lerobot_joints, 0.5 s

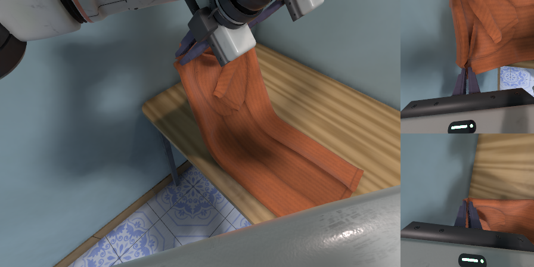R joints 88 58 -70 90 -93 67 -87, 631 -278 1078, 57 32 -76, -66 -37 -65, 7. L joints 104 -16 -88 71 65 -109 19, 517 -77 1079, 58 32 -75, -65 -37 -66, 7. Torso joints 358. Base. Head -14 54. Camera 141 -18 1316, 56 -14 -81, -25 -97 0
{"right_j1.pos": 87.6, "right_j2.pos": 57.8, "right_j3.pos": -69.9, "right_j4.pos": 90.2, "right_j5.pos": -93.4, "right_j6.pos": 67.3, "right_j7.pos": -87.1, "right_grip.pos": 5, "left_j1.pos": 104.2, "left_j2.pos": -15.7, "left_j3.pos": -87.9, "left_j4.pos": 70.9, "left_j5.pos": 64.7, "left_j6.pos": -109.2, "left_j7.pos": 18.8, "left_grip.pos": 5, "t1.pos": 357.7, "forward.pos": 0.0, "left.pos": 0.0, "turn_left.pos": 0.0, "pan.pos": -14.3, "tilt.pos": 54.4}

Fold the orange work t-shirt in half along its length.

{"right_j1.pos": 88.0, "right_j2.pos": 52.5, "right_j3.pos": -70.0, "right_j4.pos": 86.5, "right_j5.pos": -93.2, "right_j6.pos": 67.6, "right_j7.pos": -88.9, "right_grip.pos": 5, "left_j1.pos": 103.7, "left_j2.pos": -12.1, "left_j3.pos": -87.6, "left_j4.pos": 74.2, "left_j5.pos": 64.8, "left_j6.pos": -111.1, "left_j7.pos": 21.0, "left_grip.pos": 5, "t1.pos": 357.7, "forward.pos": 0.0, "left.pos": 0.0, "turn_left.pos": -3.4, "pan.pos": -14.3, "tilt.pos": 54.4}
